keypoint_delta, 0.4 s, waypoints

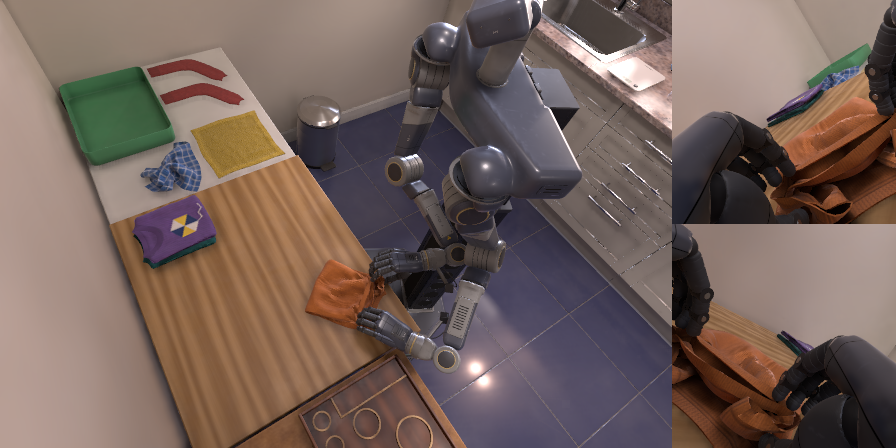R 239 1104 530, -62 77 -15, -78 -63 -2, 29, tips 15 25 124, 21 68 125, 4 68 125, -12 69 122, -27 70 109. L 204 1103 404, -51 77 39, 70 63 -33, 28, tips 15 -25 124, 21 -69 125, 4 -68 125, -13 -69 122, -28 -70 109. Base. Camera 1945, 8 84 54, 100 -10 0

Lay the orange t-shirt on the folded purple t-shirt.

R498441500539514497537533494t500501500i500500500m500500500r500500500l500500500 L497440499536516485536535489t500500500i500500500m500501500r500499500l500500500 B500500500
